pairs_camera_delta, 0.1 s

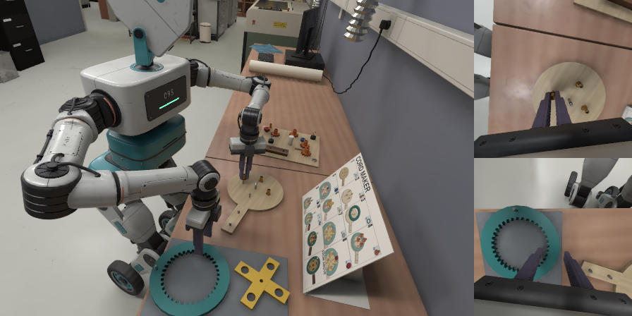R -101 251 793, -8 80 59, 30 -54 78, 56. L 28 69 1051, -8 80 59, 98 -4 18, 11. Base. Camera 730, 8 -81 -59

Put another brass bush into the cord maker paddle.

L: position x=+0 y=+2 z=+1 rotation rx=+0.0 ry=+0.0 rz=+0.0 grip=-11 | base forward=+0 left=+0 turn_left=+0.0
